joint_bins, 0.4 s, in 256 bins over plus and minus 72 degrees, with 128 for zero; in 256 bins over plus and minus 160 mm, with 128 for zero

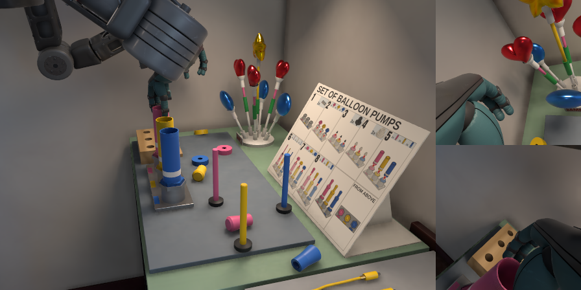R joints 53 19 -90 100 67 -49 -25, 328 116 963, 1 0 -100, -19 98 0, 55, tips 15 12 125, 24 81 126, 6 82 126, -10 40 66. L joints -3 13 2 118 -8 -86 36, 477 351 1014, 0 -1 -100, -81 -58 0, 56, tips 15 -11 125, 23 -82 126, 6 -83 125, -10 -40 66. Torso joints 533. Base. Camera 209 -912 1285, 25 89 -38, 96 -27 -1

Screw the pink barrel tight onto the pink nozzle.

136 107 127 96 168 90 42 145 128 128 128 128 128 128 128 128 128 128 128 128 128 128 128 128 128 128 128 151 128 128 128 128 128 128 128 128 128 128 128 128 128 128 128 128
